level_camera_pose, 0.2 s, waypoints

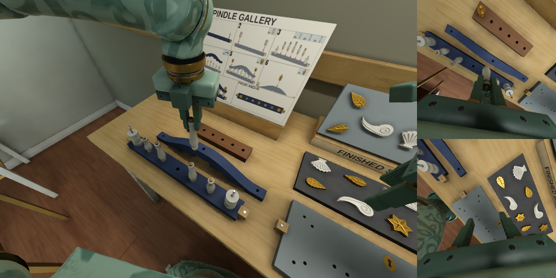R 289 241 95, 0 100 1, 81 0 59, 56. L -38 247 255, 0 100 1, 97 0 -24, 15. Base. Head 13 50. Camera 450, 0 76 64, 100 0 0
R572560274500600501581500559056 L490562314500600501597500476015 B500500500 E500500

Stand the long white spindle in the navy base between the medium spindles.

R572560274500600501581499559056 L480567310500600500597500476000
